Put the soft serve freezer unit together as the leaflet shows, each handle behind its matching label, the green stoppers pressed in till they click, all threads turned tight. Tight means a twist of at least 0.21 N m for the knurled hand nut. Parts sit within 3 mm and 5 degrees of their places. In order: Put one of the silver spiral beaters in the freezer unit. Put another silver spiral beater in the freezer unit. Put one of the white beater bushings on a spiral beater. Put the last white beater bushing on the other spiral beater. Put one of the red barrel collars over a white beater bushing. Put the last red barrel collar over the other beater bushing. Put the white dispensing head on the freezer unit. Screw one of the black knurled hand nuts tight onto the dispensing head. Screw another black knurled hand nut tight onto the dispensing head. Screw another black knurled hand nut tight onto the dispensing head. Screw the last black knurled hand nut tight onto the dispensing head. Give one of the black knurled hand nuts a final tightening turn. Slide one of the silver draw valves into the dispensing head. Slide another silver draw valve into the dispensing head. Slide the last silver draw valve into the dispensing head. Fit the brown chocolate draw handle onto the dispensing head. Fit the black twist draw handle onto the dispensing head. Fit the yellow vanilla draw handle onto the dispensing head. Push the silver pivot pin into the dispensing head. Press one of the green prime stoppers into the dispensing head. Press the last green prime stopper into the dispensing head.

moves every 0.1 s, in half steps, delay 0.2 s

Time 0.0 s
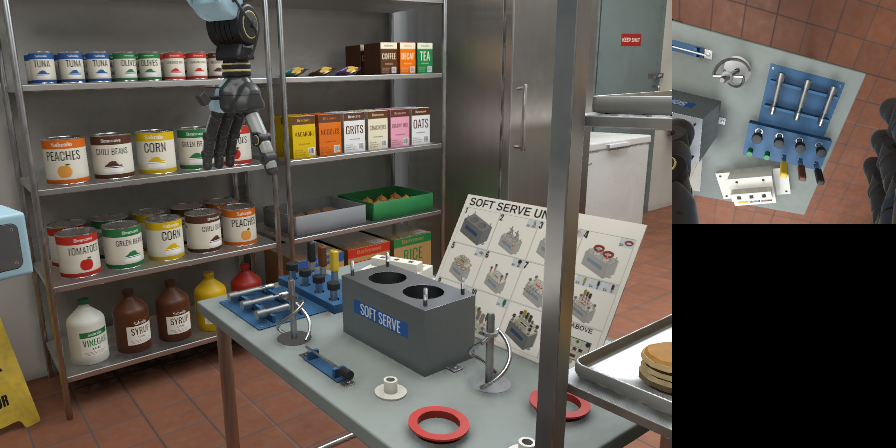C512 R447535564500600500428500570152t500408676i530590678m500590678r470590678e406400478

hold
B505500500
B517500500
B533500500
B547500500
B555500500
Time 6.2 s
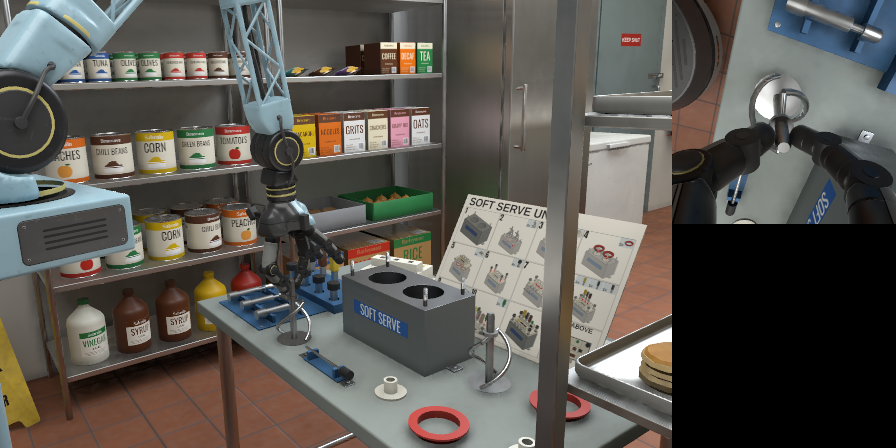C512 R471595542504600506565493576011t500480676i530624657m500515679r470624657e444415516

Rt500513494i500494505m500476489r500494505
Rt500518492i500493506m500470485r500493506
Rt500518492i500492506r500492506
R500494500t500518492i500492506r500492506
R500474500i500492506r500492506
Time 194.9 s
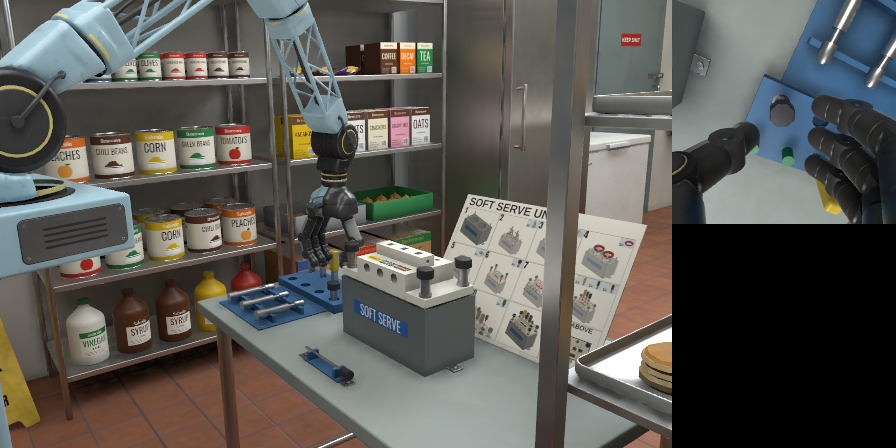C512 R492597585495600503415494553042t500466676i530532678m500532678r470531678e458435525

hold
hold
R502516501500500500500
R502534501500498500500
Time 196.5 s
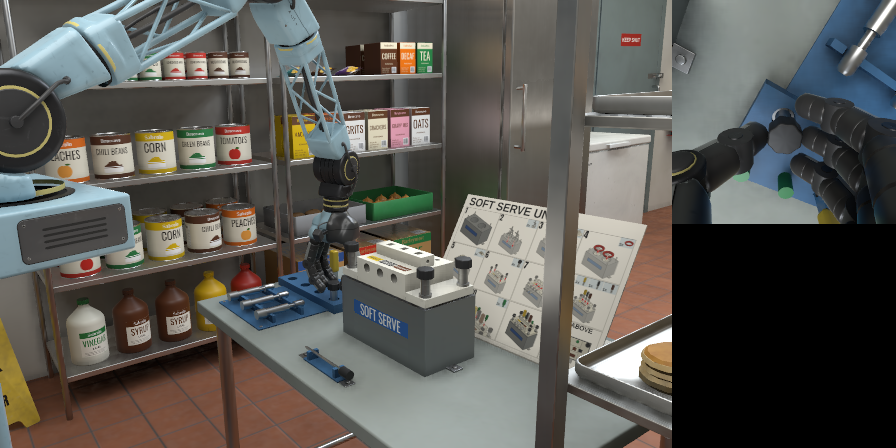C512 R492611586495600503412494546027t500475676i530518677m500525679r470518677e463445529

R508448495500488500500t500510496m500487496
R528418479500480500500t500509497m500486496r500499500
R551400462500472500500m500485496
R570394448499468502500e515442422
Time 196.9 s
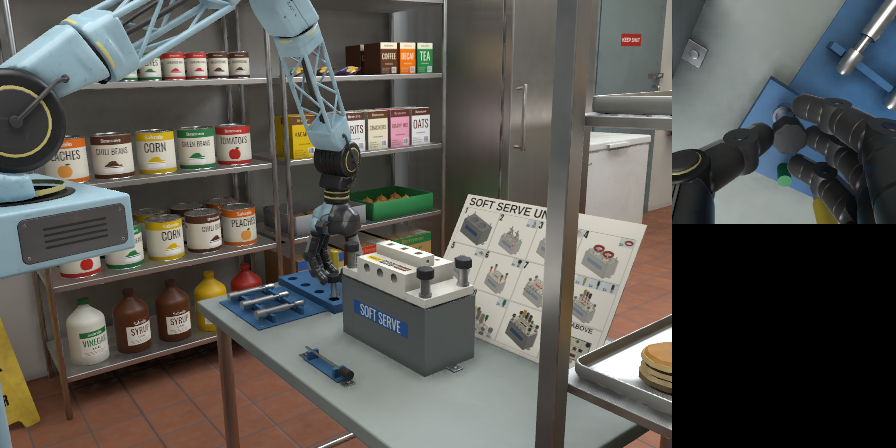C512 R494605585495600503409494541025t500479675i530515676m500528680r470515676e463442527

R576396444499468502500e516448420
R578398442497468501500
R578400442498468499500
R573414445500470500500
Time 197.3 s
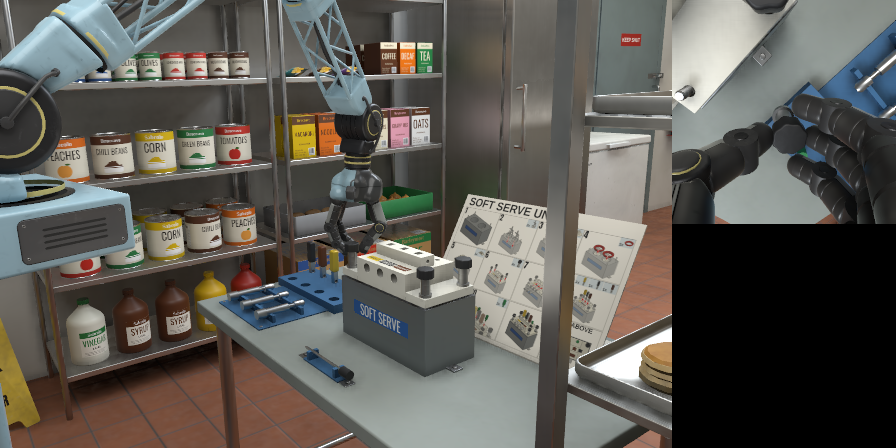C512 R507584574494600502402494520025t500479675i530515676m500528680r470515676e465430512

R561436453499474502500
R542470469499476502500
R524496483500480500500
R508506495498488499500
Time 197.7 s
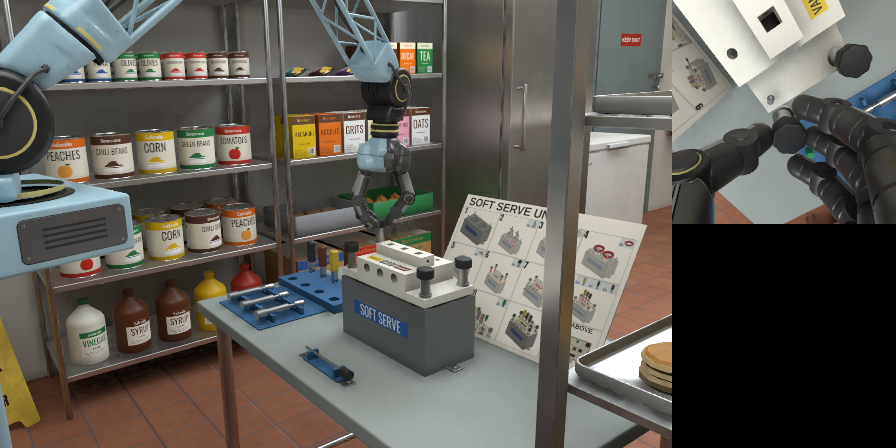C512 R521568564494600500400494500025t500479675i530515676m500528680r470515676e468423497

R503502497498496499500
hold
R500500500
hold
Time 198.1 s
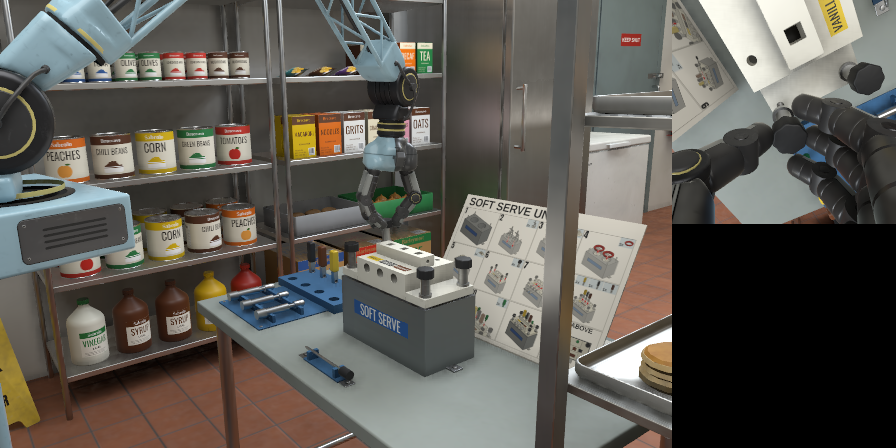C512 R523568562494600499401494492025t500479675i530515676m500528680r470515676e470424495

hold
hold
R499500502
hold
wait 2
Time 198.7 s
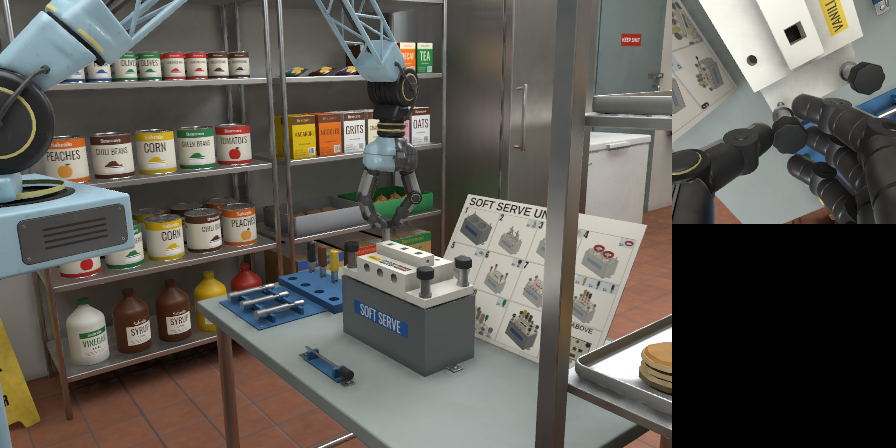C512 R523568563494600499400494492025t500479675i530515676m500528680r470515676e470424496

R503510499500500506500
R506522500498500512500
R509528499498500512500
R506522500500500506500t500508498m500484495
R500516500
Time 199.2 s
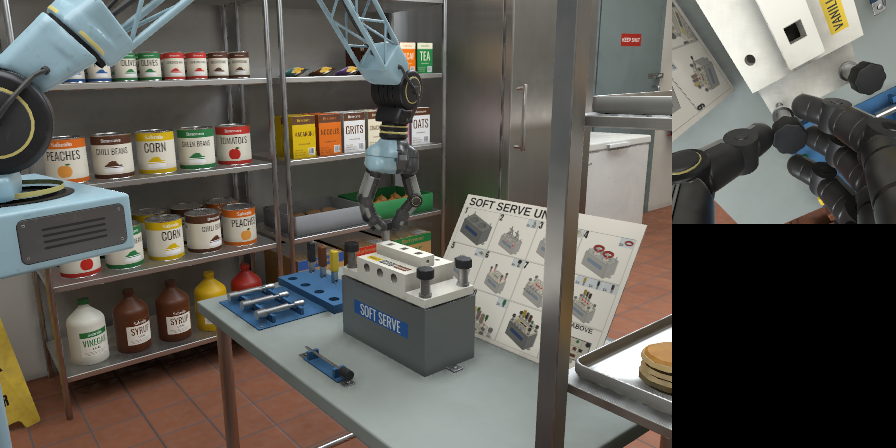C512 R523570562490599498401490492025t500479675i530515676m500528680r470515676e472427496

R500512500
R500510500
hold
hold
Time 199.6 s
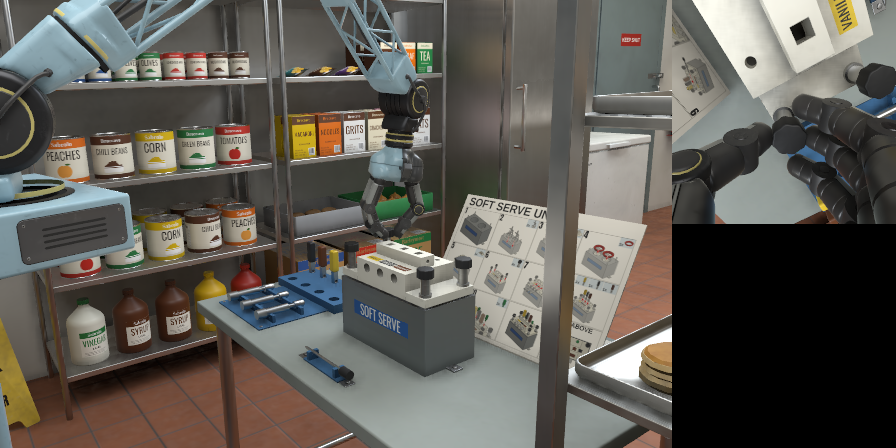C512 R524574563487599498401487492025t500479676i530515676m500527679r470515676e475431496

R500500500
R498490499
R498484499
R500482500
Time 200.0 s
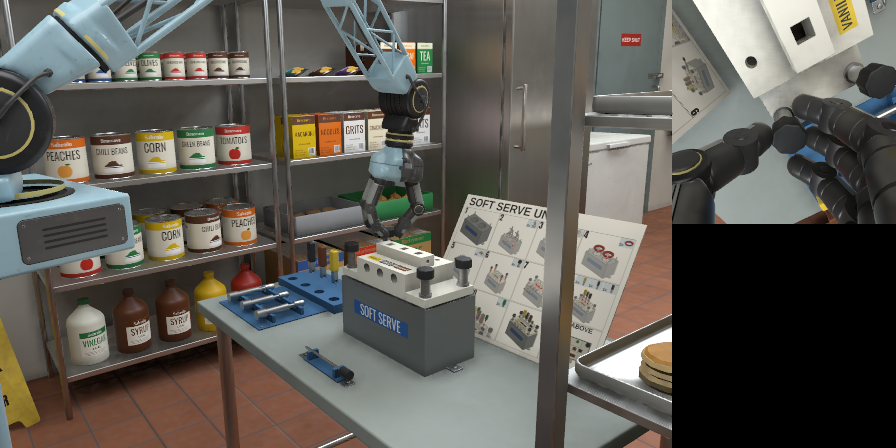C512 R524573563487599498401487492025t500479676i530515676m500527679r470515676e475431496

R500488500
R500496500499500502500
hold
hold
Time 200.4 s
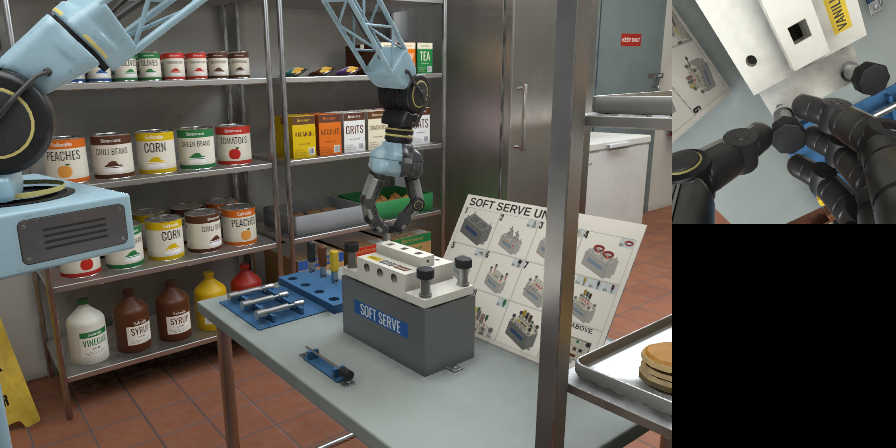C512 R524571563487599498401487492025t500478676i530515676m500527679r470515676e474429495

hold
hold
hold
R501498498
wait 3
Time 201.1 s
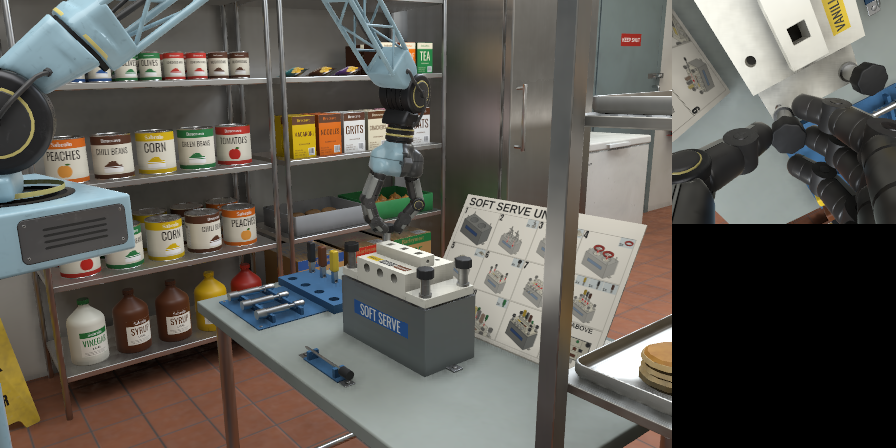C512 R524571562487599498401486492025t500478676i530515676m500527679r470515676e474429495

R497508501500500496500
R497516503501500492500
R497520503501500492500
R500518500
hold
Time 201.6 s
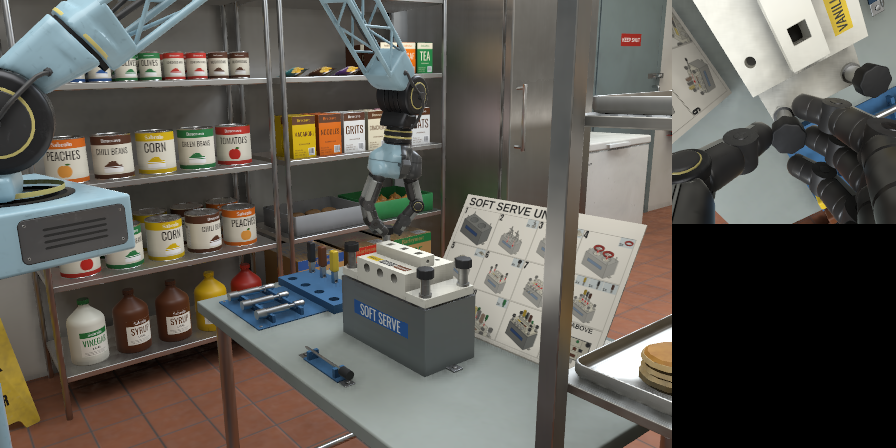C512 R524573563489599498401489492025t500478676i530515676m500527679r470515676e474429496

R501510498
hold
hold
R501500498
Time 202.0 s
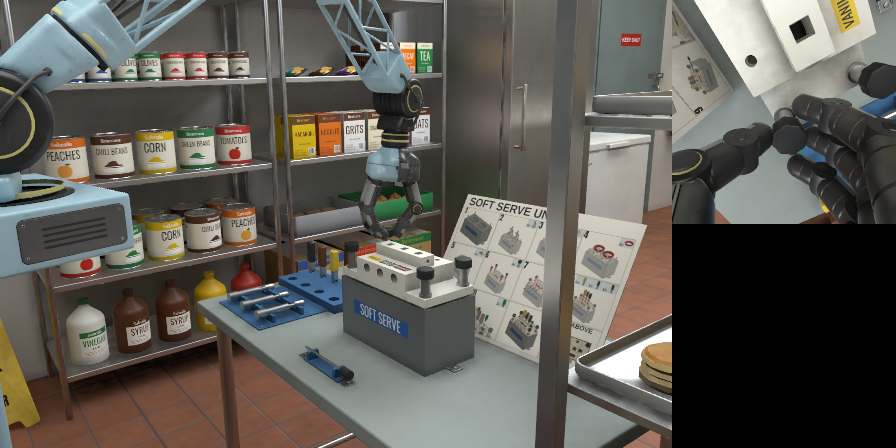C512 R524574563491600498401491492025t500479676i530515676m500527679r470515676e473429497

R501492498
R501486498
R498482499
hold
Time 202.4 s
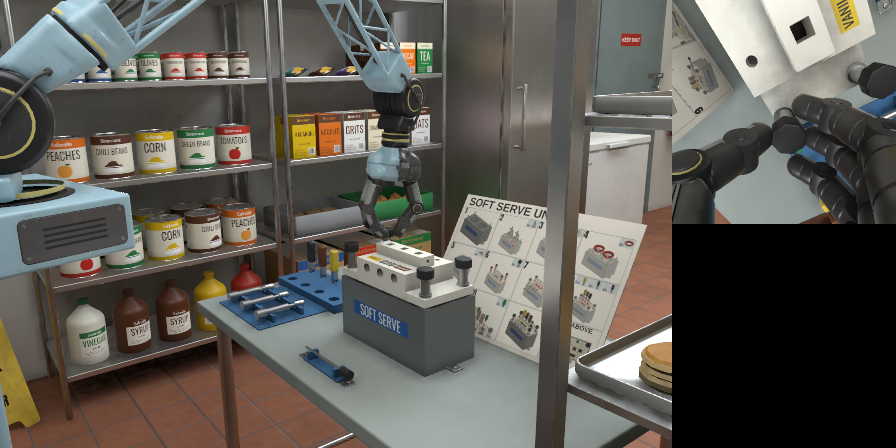C512 R524573563491600498401491492025t500478676i530515676m500527679r470515676e473429497

R500496500
hold
hold
R500508500
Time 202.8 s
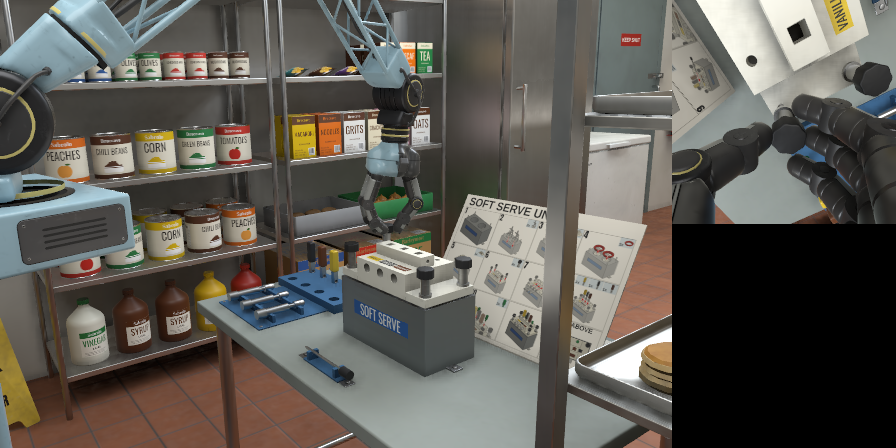C512 R524571563491600498401491492025t500478676i530515676m500527679r470515676e473427496

R499516502498500499500
R499520502
R500516500
hold
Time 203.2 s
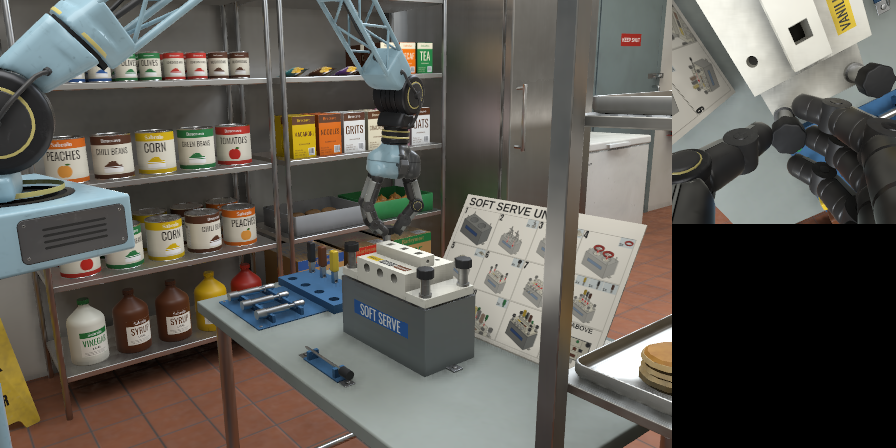C512 R524573563491600498401491492025t500478676i530515676m500527679r470515676e473428497

R499502497
hold
hold
R496504499504500491500t500508497m500486496
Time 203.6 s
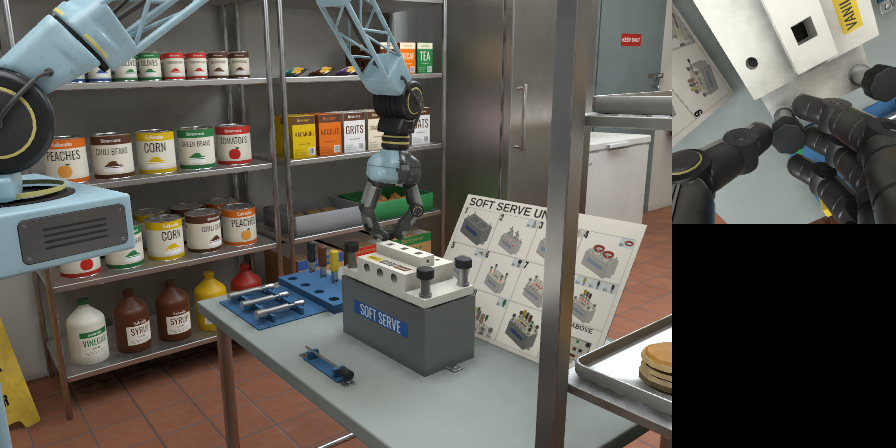C512 R524575563491600497401491492025t500478676i530515676m500527679r470515676e474430497

R493508497505506483500t500506498i500501501m500487497r500501501
R493506497504542484500t500505499m500488497
R494502498500580494500t500506498i500502501m500490497r500502501e461482539
R498502499500602500500
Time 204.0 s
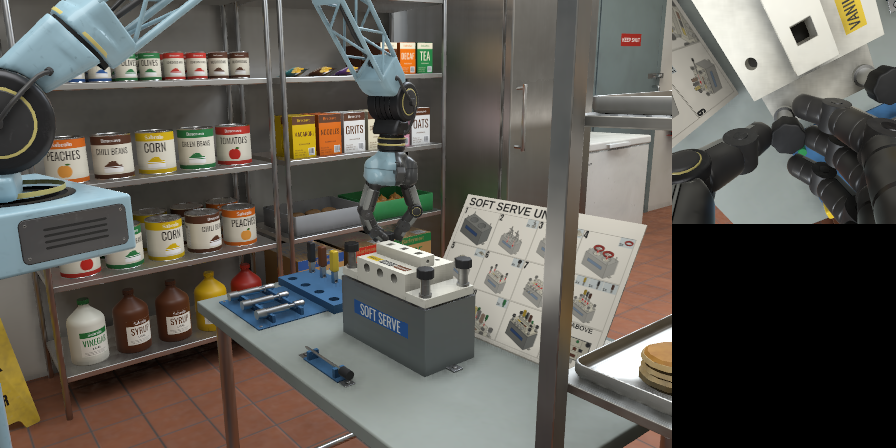C512 R523576563497600499400497494025t500477676i530515676m500526679r470515676e471427498

R498502499500608500500t500506498i500502500m500493498r500502500
R498502499500610500500
R497502501500612500500
R497502501500610500500t500509497i500499500m500492498r500499500
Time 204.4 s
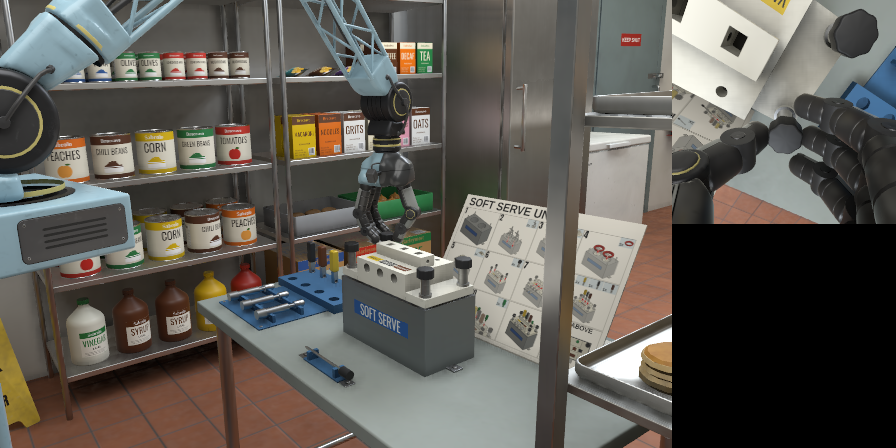C512 R523576562500600501416500555026t500475677i530517677m500525678r470517677e464424506

R497502501500610500500t500511497i500498500m500491498r500498500
R497502503499608502500t500512496e461506551
R497502503499606502500r500498499
R496502505498606499500t500510497r500499500
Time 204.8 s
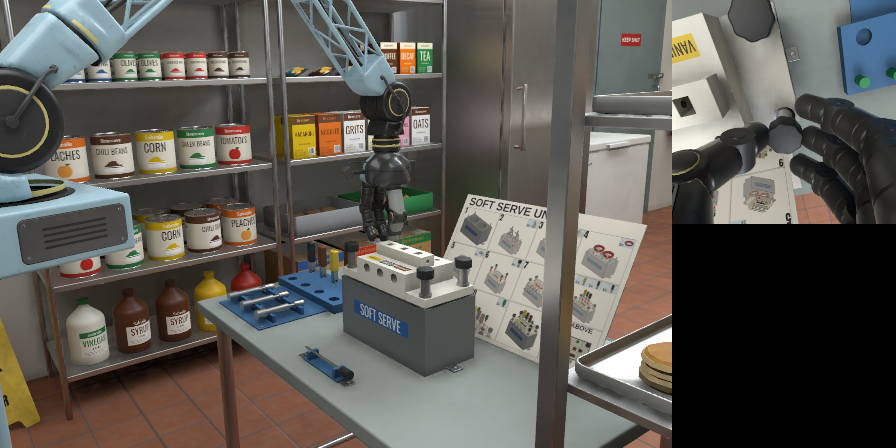C512 R523576562500600501479499598026t500475677i530517677m500524678r470517677e457424514

R498502506498606499500t500509497i500501500m500492498r500501500
R498502506500608500500t500508497
R498502506500608500500m500493498
R498502506500606500500m500493498
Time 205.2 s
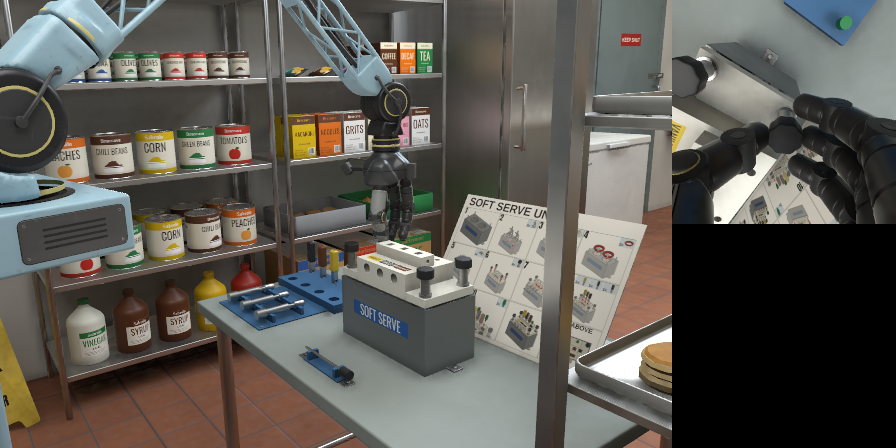C512 R523576562500600500552500585026t500476677i530516677m500525679r470515677e450425523

R498502506500604500500t500510497m500492498
R500502504500604500500t500511497i500499500m500491498r500499500
R501502503500604500500t500512496e465524544
R500500504500602500500
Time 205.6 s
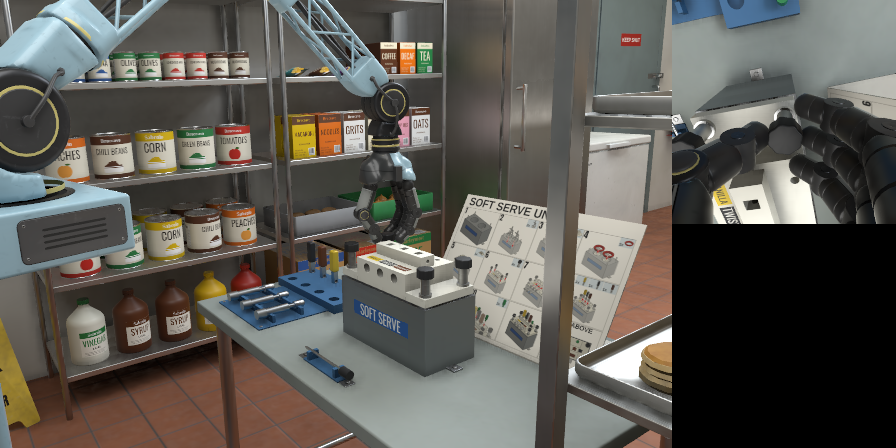C512 R523576562500600500596500526026t500475676i530517677m500525679r470517677e444428531

R500502504500602500500t500511497
R501502503500602500500t500509497m500491498
R503502503500602500500t500507498i500501500m500492498r500501500
R502502501500602500500e471532540
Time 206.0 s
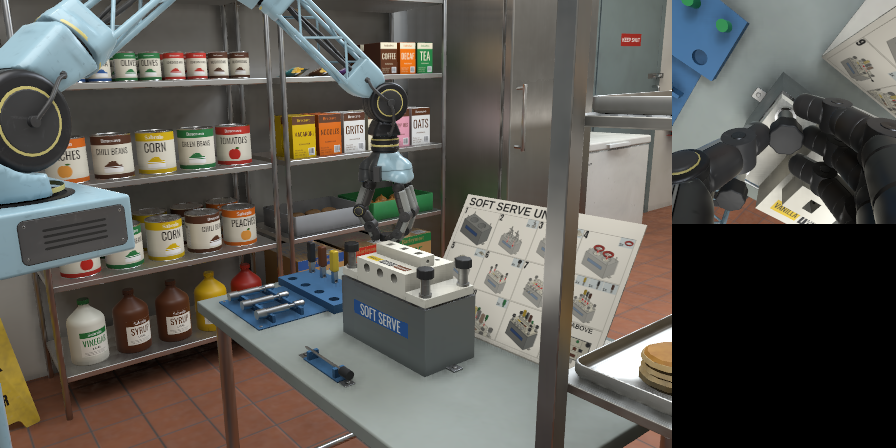C512 R522576562500600500589500455025t500476676i530516677m500525679r470516677e437432539

R502502501500600500500t500506498i500502500r500502500
R502502501500598500500
R502502501500596500500e473536537
R500502500499594502500t500508497i500499500m500491498r500499500e469544541
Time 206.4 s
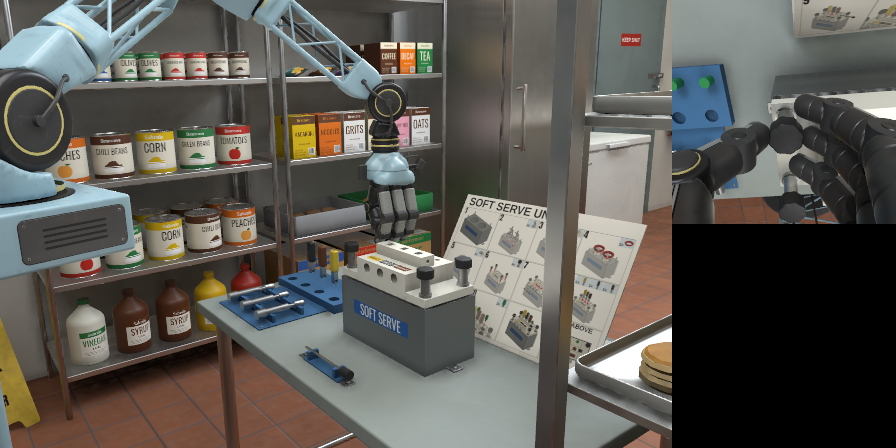C512 R523576562500600500538500407026t500476677i530517677m500525679r470517677e431437547

R500502500500592500500t500510497
R500502500500592500500i500498500m500490498r500498500
R501500498500576500500t500505499i500499500m500494499r500499500
R500498500500542500500t500501500i500501500m500499500r500501500
